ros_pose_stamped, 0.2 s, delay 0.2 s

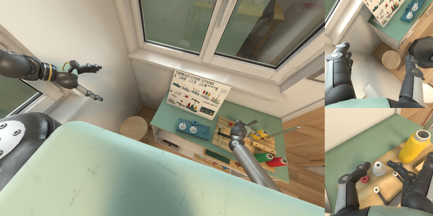R 585 -447 93, 62 -52 -58, -65 -76 -1, 39, tips 0 -29 145, 23 102 129, 0 27 147, -23 101 131. L 354 422 463, 56 -36 -75, -80 -49 -36, 126, tips 0 76 145, 23 -74 147, 0 -74 147, -23 -74 147. Base. Camera 116 23 837, 48 16 -86, 32 -95 0
right_pose: {position: {x: 0.5850, y: -0.4473, z: 0.0929}, orientation: {x: 0.834, y: -0.308, z: 0.431, w: 0.153}}
right_gripper: {position: 0.0388}
right_thumb: {thumb_x: 0.0000, thumb_y: -0.0292, thumb_z: 0.1450}
right_index: {index_x: 0.0230, index_y: 0.1025, index_z: 0.1292}
right_middle: {middle_x: 0.0000, middle_y: 0.0273, middle_z: 0.1466}
right_ring: {ring_x: -0.0230, ring_y: 0.1008, ring_z: 0.1309}
left_pose: {position: {x: 0.3539, y: 0.4218, z: 0.4631}, orientation: {x: 0.786, y: -0.507, z: 0.353, w: 0.001}}
left_gripper: {position: 0.1261}
left_thumb: {thumb_x: 0.0000, thumb_y: 0.0758, thumb_z: 0.1449}
left_index: {index_x: 0.0230, index_y: -0.0741, index_z: 0.1465}
left_middle: {middle_x: 0.0000, middle_y: -0.0741, middle_z: 0.1465}
left_ring: {ring_x: -0.0230, ring_y: -0.0741, ring_z: 0.1465}
base: {forward: 0.0000, left: 0.0000, turn_left: 0.000}

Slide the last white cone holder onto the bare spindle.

right_pose: {position: {x: 0.5882, y: -0.4469, z: 0.0810}, orientation: {x: 0.835, y: -0.308, z: 0.430, w: 0.153}}
right_gripper: {position: 0.0386}
right_thumb: {thumb_x: 0.0000, thumb_y: -0.0287, thumb_z: 0.1449}
right_index: {index_x: 0.0230, index_y: 0.1016, index_z: 0.1300}
right_middle: {middle_x: 0.0000, middle_y: 0.0268, middle_z: 0.1465}
right_ring: {ring_x: -0.0230, ring_y: 0.1031, ring_z: 0.1286}
left_pose: {position: {x: 0.3539, y: 0.4217, z: 0.4631}, orientation: {x: 0.786, y: -0.507, z: 0.354, w: 0.000}}
base: {forward: 0.0000, left: -0.0001, turn_left: 0.000}
